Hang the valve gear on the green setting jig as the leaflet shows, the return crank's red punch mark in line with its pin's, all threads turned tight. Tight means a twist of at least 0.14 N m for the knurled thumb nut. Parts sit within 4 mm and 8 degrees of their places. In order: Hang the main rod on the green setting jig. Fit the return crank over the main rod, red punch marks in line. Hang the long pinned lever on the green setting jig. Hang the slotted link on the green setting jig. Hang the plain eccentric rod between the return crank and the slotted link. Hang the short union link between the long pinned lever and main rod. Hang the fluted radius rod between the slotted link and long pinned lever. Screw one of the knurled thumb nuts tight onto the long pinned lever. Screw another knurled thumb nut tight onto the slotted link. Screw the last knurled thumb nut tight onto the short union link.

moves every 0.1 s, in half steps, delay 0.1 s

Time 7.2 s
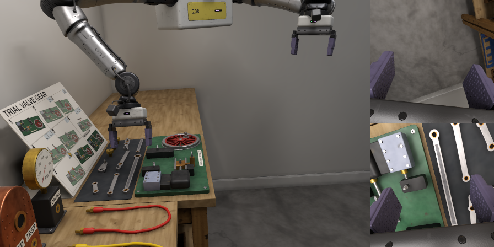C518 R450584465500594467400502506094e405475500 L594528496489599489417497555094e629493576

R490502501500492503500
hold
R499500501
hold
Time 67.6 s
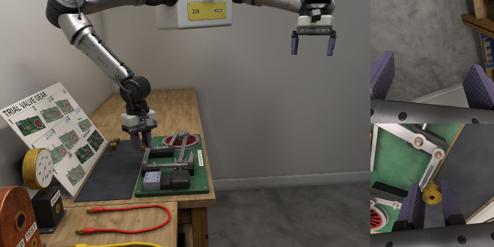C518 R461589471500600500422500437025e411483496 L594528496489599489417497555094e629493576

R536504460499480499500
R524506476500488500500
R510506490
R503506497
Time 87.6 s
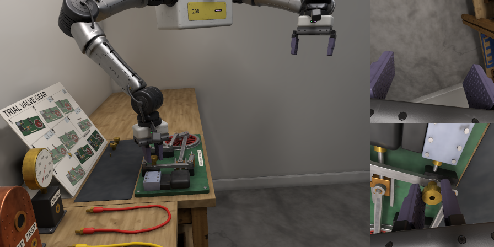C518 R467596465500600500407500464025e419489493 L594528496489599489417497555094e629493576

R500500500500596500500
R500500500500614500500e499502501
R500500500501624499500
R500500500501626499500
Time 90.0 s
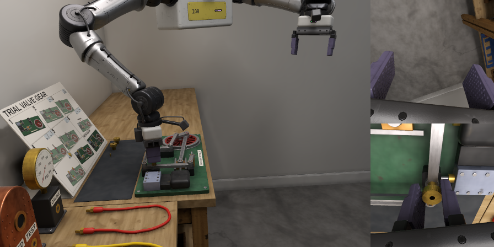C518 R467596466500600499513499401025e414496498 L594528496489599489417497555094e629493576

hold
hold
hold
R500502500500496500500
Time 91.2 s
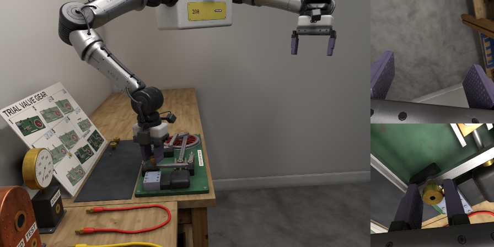C518 R467596465500600499598499478031e415494497 L594528496489599489417497555094e629493576

R500500500499374501500
R499500501499374501500
R500500500499374501500
R501500499501374501500e507492493
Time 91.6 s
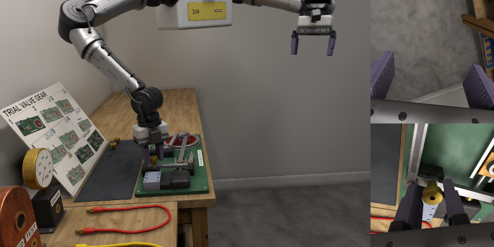C518 R467596465501600499578500562031e416493496 L594528496489599489417497555094e629493576

R500500500501374501500
R500500500500374500500
R499500501499372501500
R500500500499372501500e508494491
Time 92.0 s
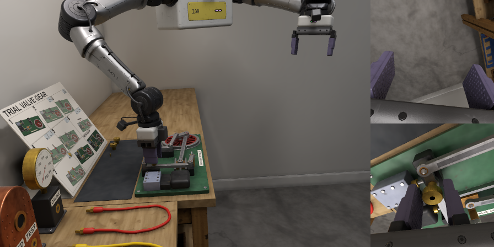C518 R467596466501600499501501600031e417492495 L594528496489599489417497555094e629493576

R500500500500372500500
R500500500500374500500
R500500500500376500500
R500500500499374501500
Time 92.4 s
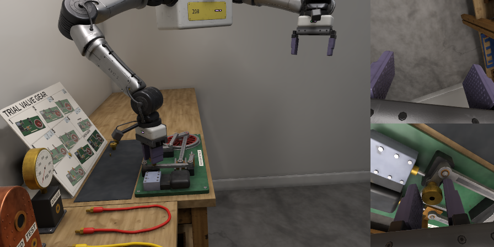C518 R467596466501600500423500563031e418491494 L594528496489599489417497555094e629493576

R500500500499372501500e507492493
R500500500500374500500
R501498499500374500500
R500500500500378500500
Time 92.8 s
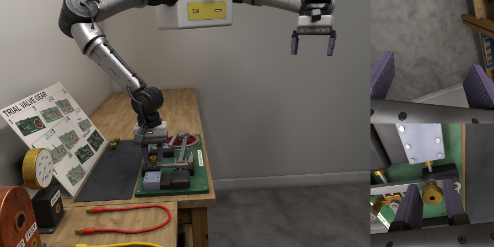C518 R467596465500600500402500479031e419489493 L594528496489599489417497555094e629493576

R499500501500398500500
R500500500500424500469
R500500500500458500500
R500500500500484500500
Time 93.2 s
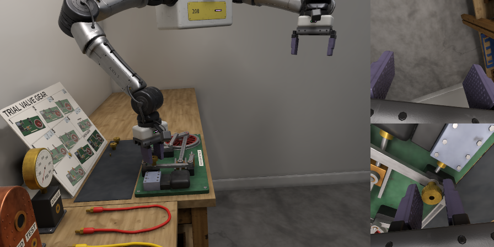C518 R467596465500600500429500430026e419489492 L594528496489599489417497555094e629493576

hold
R500500500500506500500
R500500500500532500500e503496497
R500500500500564500500
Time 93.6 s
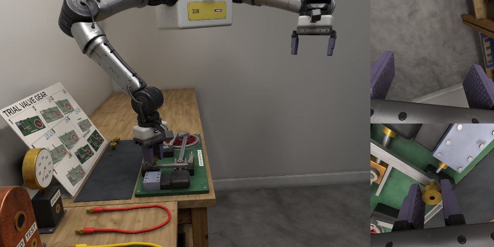C518 R467596465500600500424500435025e419489492 L594528496489599489417497555094e629493576

R500500500500594500500
R500500500500614500500
R500500500500624500500
R500500500500626500500
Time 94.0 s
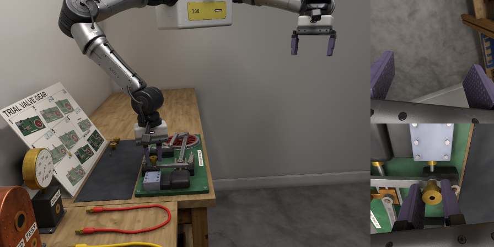C518 R467596465500600500400500505025e419490493 L594528496489599489417497555094e629493576

R500500500501626499500e499504501
R500500500501628499500
R500500500500626500500
R500500500499626499500
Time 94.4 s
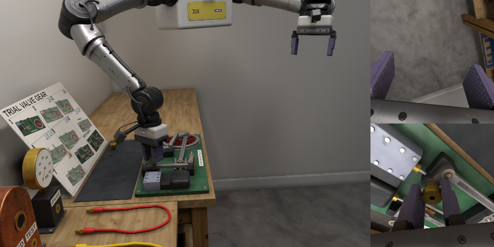C518 R467596466500600500441500581025e418491494 L594528496489599489417497555094e629493576

R500500500499626499500
R500500500501628499500e497504503
R500502500500628497500
R500502500499626499500
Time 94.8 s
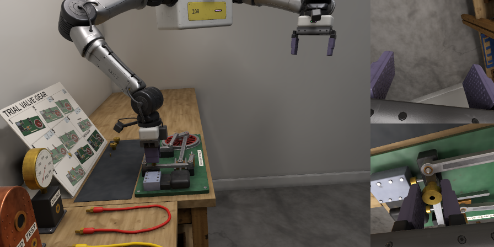C518 R467596466501600499527500596025e417492495 L594528496489599489417497555094e629493576

R500502500500626500500
R500502500501626499500
R500502500501626499500e497502503
R500502500501626499500
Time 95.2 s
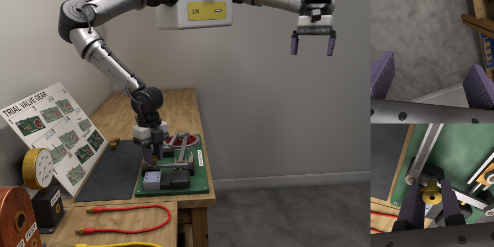C518 R467596466500600499592500540025e416493496 L594528496489599489417497555094e629493576

R500502500501628499500
R500502500501626499500
R500502500501626499500
R500502500499624499500e500504503
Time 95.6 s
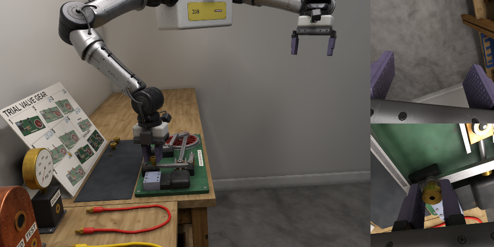C518 R467596466500600499589500454025e415495497 L594528496489599489417497555094e629493576

R500502500499610499500
R500502500500588500500
R500500500501552499500
hold
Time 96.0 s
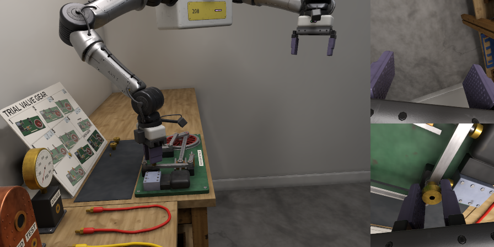C518 R467596465500600499547499411025e415495498 L594528496489599489417497555094e629493576

hold
hold
R500500500500502500512
hold
hold
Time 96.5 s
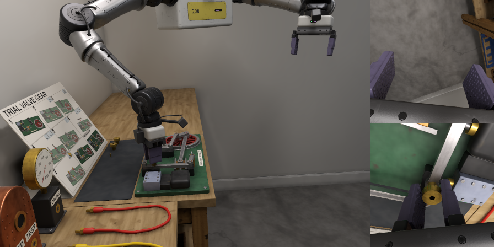C518 R467596465500600499545499411030e415495498 L594528496489599489417497555094e629493576

hold
hold
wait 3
R499482501500496500500
R496466504500490500500
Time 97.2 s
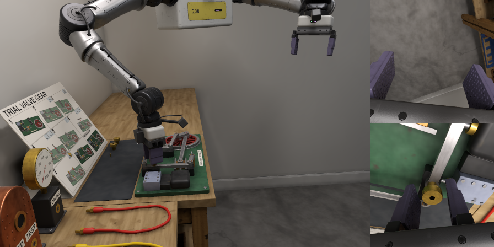C518 R467596466500600499545499411037e414495498 L594528496489599489417497555094e629493576

R487470516500470500500
R479488530500446500500
R471500544500424500500
R465500550500412500500
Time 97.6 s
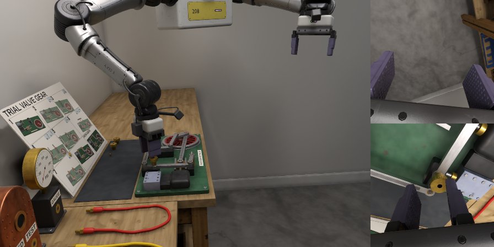C518 R464591470500600499567499426037e409490500 L594528496489599489417497555094e629493576

R464500551500406500500
R462500553500404500503
R462500553500402500500
R462500553501404501500
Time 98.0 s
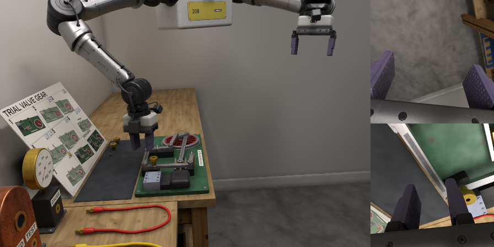C518 R456591480501600499599499484037e404485504 L594528496489599489417497555094e629493576

R464500551501404501500
R464500551500404500500
R462500553500404500500
R462500553500404500500
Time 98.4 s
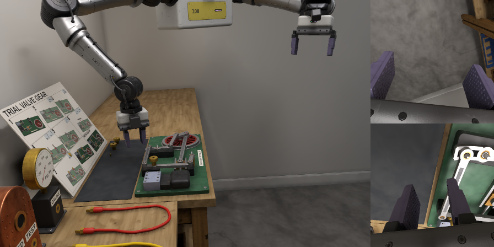C518 R448591491500600500587500550040e399480507 L594528496489599489417497555094e629493576

R464500551500404500500
R464500551500404500500
R462500553500404500500
R462500553500404500503
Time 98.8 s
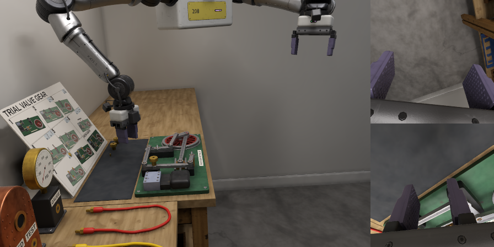C518 R441591501500600500535500594040e396476510 L594528496489599489417497555094e629493576

R462502553500404500500
R464500551500404500500
R465500553500404500500
R464500551499404501500
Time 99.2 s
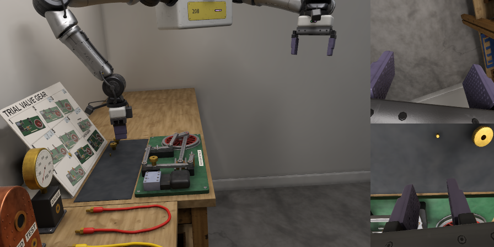C518 R433591512501600500468500595043e393473512 L594528496489599489417497555094e629493576

R464500551499408501500
R465500550500412500500
R471500541500426500500
R476504533500440500500
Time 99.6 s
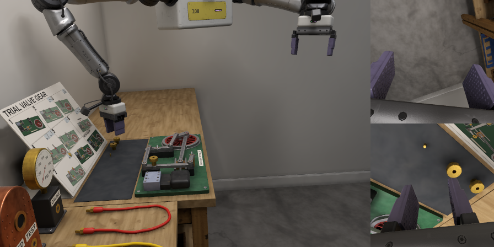C518 R426591522500600500417500556043e392471514 L594528496489599489417497555094e629493576

R482516524500452500500
R486532520500464500500
R493540513500478500500
R497536506
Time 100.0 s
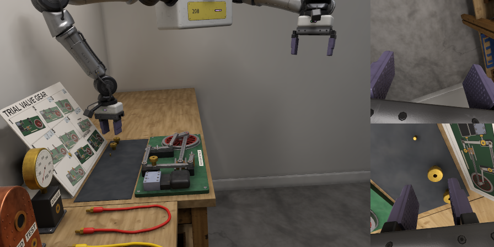C518 R422595527500600500404501528043e393475513 L594528496489599489417497555094e629493576

R497524500
R499512499
R500504500500500500500
hold
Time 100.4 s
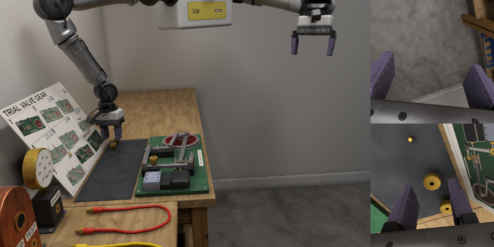C518 R422600528500600500403500526043e394478513 L594528496489599489417497555094e629493576

hold
hold
R501514499
R500530497
R501534499
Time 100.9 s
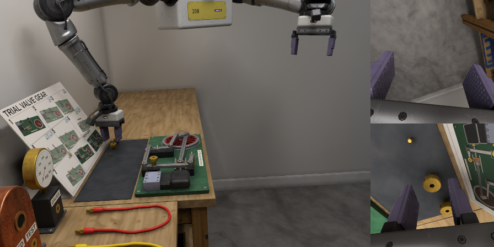C518 R422603527500600500403500526043e395481513 L594528496489599489417497555094e629493576

R500528500
hold
R500506500
hold
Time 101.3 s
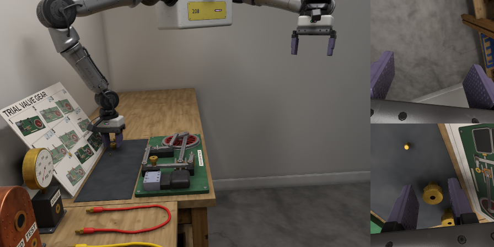C518 R422606527500600500403500526043e396484512 L594528496489599489417497555094e629493576

R500500500501500501460
R500500500501500501460
R500500500500500500460
hold
hold
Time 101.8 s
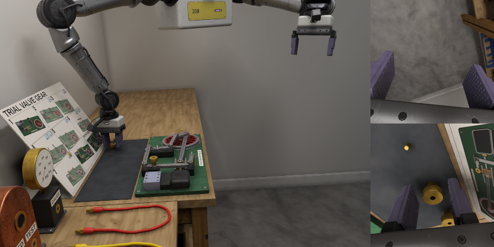C518 R422607527500600500403500526038e396484512 L594528496489599489417497555094e629493576

R500500500500500500466
hold
hold
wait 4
R500480500
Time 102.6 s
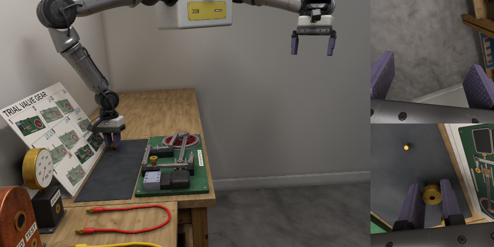C518 R422607527500600500403500526025e396484512 L594528496489599489417497555094e629493576

R501456499500498500500
R508430494500492500500
R518422487500482500500
R530434481500472500500
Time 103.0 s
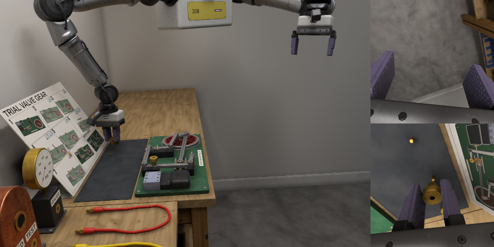C518 R423596527500600500402500522025e393474513 L594528496489599489417497555094e629493576

R535460479500466500500
R546482473500458500500
R553494466500448500500
R572498456500432500500
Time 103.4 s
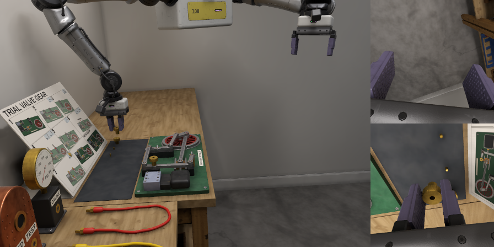C518 R431589522500600500400500496025e393472513 L594528496489599489417497555094e629493576

R582500448500420500500
R592500444500412500500
R590500443500412500500
R587500446500416500500
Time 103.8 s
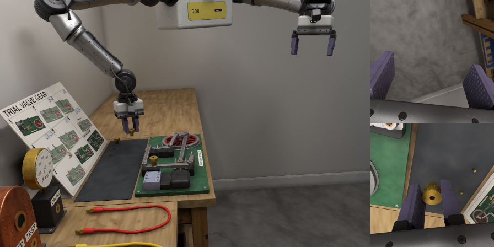C518 R448589512499600500418499443025e398480509 L594528496489599489417497555094e629493576

R577500450500422500500
R566500458499434499500
R552500467499448499500
R534504480500466500500
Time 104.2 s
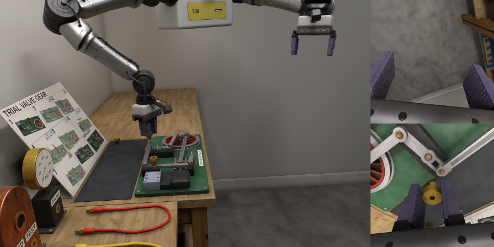C518 R463589502500600500456499410025e404488504 L594528496489599489417497555094e629493576

R520506486500480500500
R508508494500490500500
hold
R500502500
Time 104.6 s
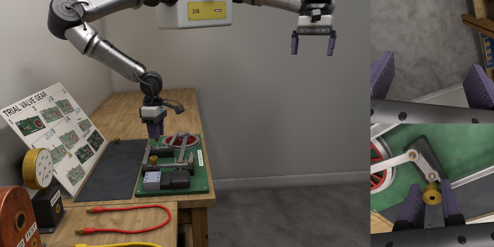C518 R467590500500600500469499405025e406490503 L594528496489599489417497555094e629493576

hold
hold
R499510501e506500494
R499518501
R501520501
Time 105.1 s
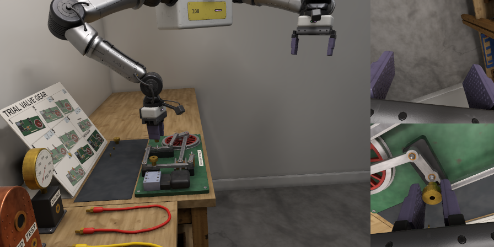C518 R467591500500600500469500405025e407490502 L594528496489599489417497555094e629493576

R500516500
R500512500
R500510500
hold
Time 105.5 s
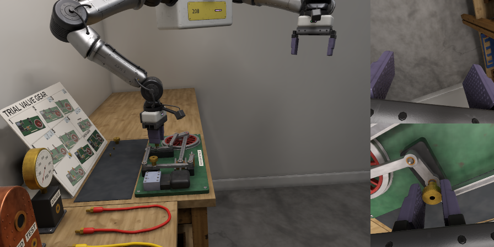C518 R467595500500600500469500405025e408492502 L594528496489599489417497555094e629493576

hold
hold
R500502500500536500500
R500502500500572500500
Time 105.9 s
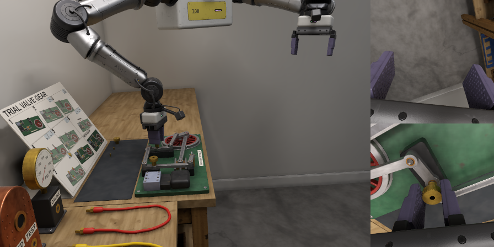C518 R467595500500600500461500408025e408492502 L594528496489599489417497555094e629493576

R500502500500602500500
R500502500500618500500
R500502500500628500500
R500502500500628500500
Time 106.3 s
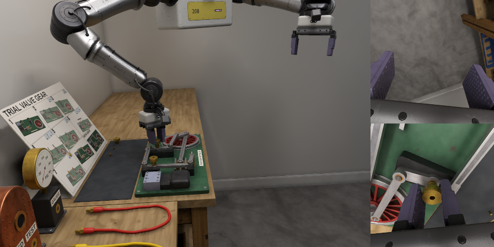C518 R467595500500600500407500462025e407494504 L594528496489599489417497555094e629493576

R500502500500626500500
R500502500500626500500
R500502500500628500500
R500502500500628500500
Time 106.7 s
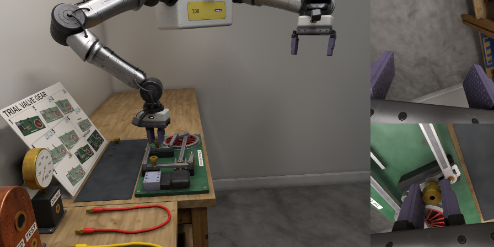C518 R467595500500600500412500548025e405495506 L594528496489599489417497555094e629493576

R500502500499628499500
R500502500499628499500
R501502501501628499500
R501502501501628499500e497504506
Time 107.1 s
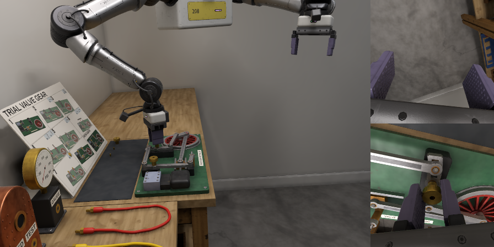C518 R467595500500600500483500599025e404497508 L594528496489599489417497555094e629493576

R501502501500626500500
R501502501500626500500
R501502501500626497500
R501502499500626497500
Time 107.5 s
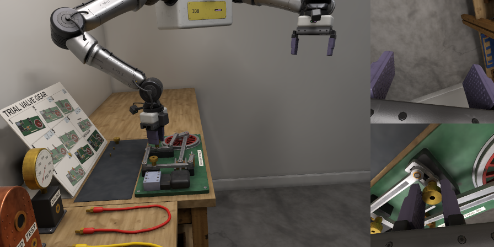C518 R467595500500600499566500575025e403498509 L594528496489599489417497555094e629493576

R501502499500628500500
R501502499500628500500
R501502499501626499500
R501502499501626499500e496510510
